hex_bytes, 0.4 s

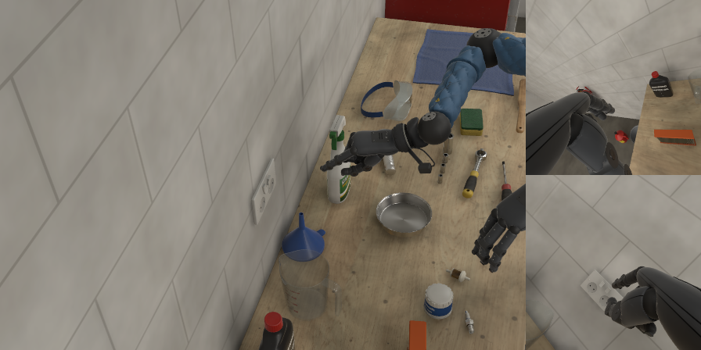R 96 1223 1284, -50 86 8, -87 -50 2, 0, tips 27 59 113, 29 106 123, 6 38 67, -12 29 68. L 354 1065 915, 0 100 0, 90 0 44, 96, tips 17 13 122, 29 -106 123, 6 -107 125, -18 -107 121. Camera 1579, -6 69 72, 100 8 0

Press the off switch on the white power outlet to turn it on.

92690DBAB5C770AA43FF980080080080080080080080C7F27FA83B7C37FC801800800800800000800800800800800800800800800800800800
